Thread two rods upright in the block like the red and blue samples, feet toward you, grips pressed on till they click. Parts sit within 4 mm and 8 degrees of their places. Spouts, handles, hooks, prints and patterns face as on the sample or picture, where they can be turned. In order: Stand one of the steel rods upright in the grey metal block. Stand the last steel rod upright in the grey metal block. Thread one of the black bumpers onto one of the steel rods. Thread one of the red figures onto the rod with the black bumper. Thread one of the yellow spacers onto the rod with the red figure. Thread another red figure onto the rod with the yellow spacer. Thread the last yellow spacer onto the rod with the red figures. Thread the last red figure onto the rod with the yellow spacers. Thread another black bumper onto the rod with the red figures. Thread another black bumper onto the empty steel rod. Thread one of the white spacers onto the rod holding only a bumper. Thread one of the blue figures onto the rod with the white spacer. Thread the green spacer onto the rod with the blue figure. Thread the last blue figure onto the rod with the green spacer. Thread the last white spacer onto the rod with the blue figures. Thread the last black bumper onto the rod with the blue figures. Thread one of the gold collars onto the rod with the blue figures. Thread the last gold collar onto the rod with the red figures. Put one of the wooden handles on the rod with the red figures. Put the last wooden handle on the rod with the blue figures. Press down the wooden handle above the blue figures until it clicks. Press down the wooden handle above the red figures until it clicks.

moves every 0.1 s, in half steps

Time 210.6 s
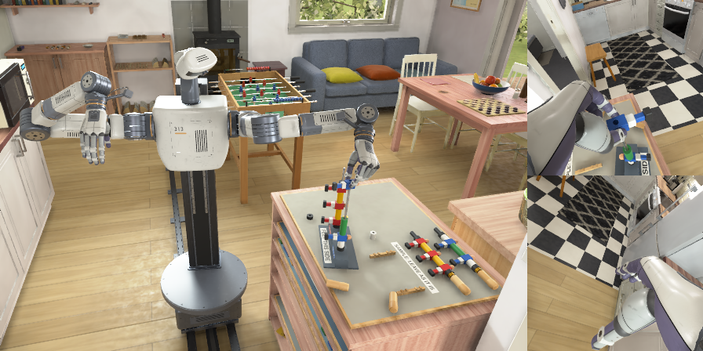C530 R371644539500600500512500401096t515488623i521606624m504606625r487607622l472604602e297637578 L568655513460590480470508595005t516467624i516440625m507455563r490457556l478458551e503624547

L502568499500522500500e525488511
L502590499500530500500e538492513
L502594496500532500500e545500513
L502586496499530498500e542514508
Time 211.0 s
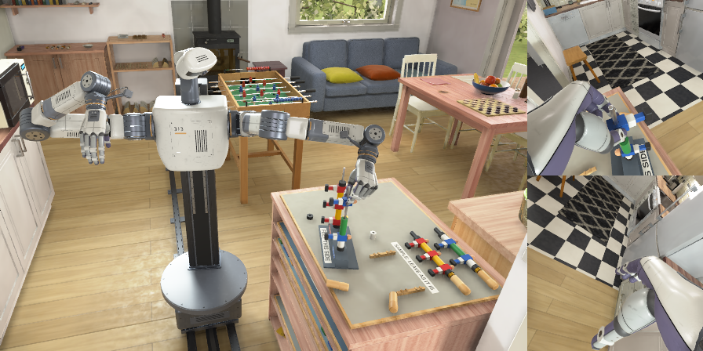C530 R371644539500600500512500401096t515488623i521606624m504606625r487607622l472604602e297637578 L568672512457590489490508599005t516467624i516440625m507455563r490457556l478458551e511622550

L500566500499522498500e532514507
L500540500500512500500t503479492i503520492e523504508
L500516500500506500500t501493498i501507498e513496506
Lt500501500i500499500
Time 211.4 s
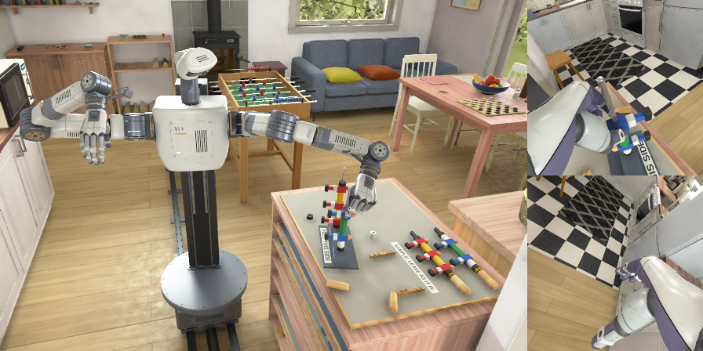C530 R371644539500600500512500401096t515488623i521606624m504606625r487607622l472604602e297637578 L568682512456590494502508600005t516468624i515439625m507455563r490457556l478458551e516624551

L500500500t500503500i500497500
Lt500504500i500495500
Lt500509500i500491500m500502503r500502504l500502504
Lt500507500i500493500m500501504r500501504l500501503
